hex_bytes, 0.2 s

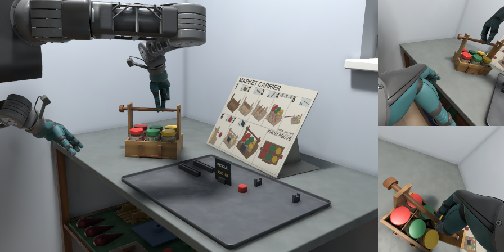R -106 302 1440, 10 96 -27, 13 26 96, 7, tips 15 35 124, 24 57 125, 6 57 125, -10 42 56. L -359 389 1221, 69 72 -3, 11 -15 -98, 96, tips 15 12 123, 21 -106 124, 4 -106 125, -13 -107 122. Base. Camera 474, 0 25 97, 100 0 0

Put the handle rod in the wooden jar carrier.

7D3800806800800800FFF800800800800800800800800800800800800800800800800800800000800800800800800800800800800800800800800800800
